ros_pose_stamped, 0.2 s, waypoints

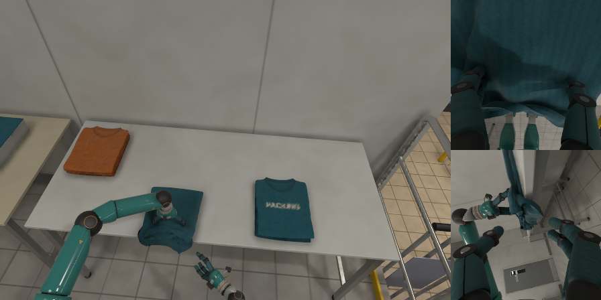R 440 -182 18, 64 76 -11, -18 1 -98, 74, tips 0 -46 146, 12 45 146, -12 45 147. L 604 -12 28, 6 0 -100, 1 -100 0, 126, tips 0 75 145, 12 -74 147, -12 -74 147. Base. Camera -55 -301 1332, 67 4 -74, 10 -99 4
right_pose: {position: {x: 0.4397, y: -0.1823, z: 0.0177}, orientation: {x: -0.681, y: 0.306, z: -0.183, w: 0.640}}
right_gripper: {position: 0.0740}
right_thumb: {thumb_x: 0.0000, thumb_y: -0.0462, thumb_z: 0.1457}
right_index: {index_x: 0.0115, index_y: 0.0450, index_z: 0.1465}
right_middle: {middle_x: -0.0115, middle_y: 0.0449, middle_z: 0.1466}
left_pose: {position: {x: 0.6044, y: -0.0120, z: 0.0276}, orientation: {x: -1.000, y: -0.003, z: -0.028, w: 0.001}}
left_gripper: {position: 0.1261}
left_thumb: {thumb_x: 0.0000, thumb_y: 0.0752, thumb_z: 0.1453}
left_index: {index_x: 0.0115, index_y: -0.0742, index_z: 0.1469}
left_middle: {middle_x: -0.0115, middle_y: -0.0743, middle_z: 0.1466}
base: {forward: 0.0000, left: 0.0000, turn_left: 0.000}

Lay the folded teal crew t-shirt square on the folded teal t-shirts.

right_pose: {position: {x: 0.4397, y: -0.1821, z: 0.0179}, orientation: {x: -0.681, y: 0.306, z: -0.183, w: 0.640}}
right_gripper: {position: 0.0746}
right_thumb: {thumb_x: 0.0000, thumb_y: -0.0465, thumb_z: 0.1457}
right_index: {index_x: 0.0115, index_y: 0.0454, index_z: 0.1465}
right_middle: {middle_x: -0.0115, middle_y: 0.0453, middle_z: 0.1466}
left_pose: {position: {x: 0.6016, y: -0.0119, z: 0.0266}, orientation: {x: -1.000, y: -0.003, z: -0.028, w: -0.002}}
left_thumb: {thumb_x: 0.0000, thumb_y: 0.0752, thumb_z: 0.1451}
left_index: {index_x: 0.0115, index_y: -0.0722, index_z: 0.1469}
left_middle: {middle_x: -0.0115, middle_y: -0.0723, middle_z: 0.1466}
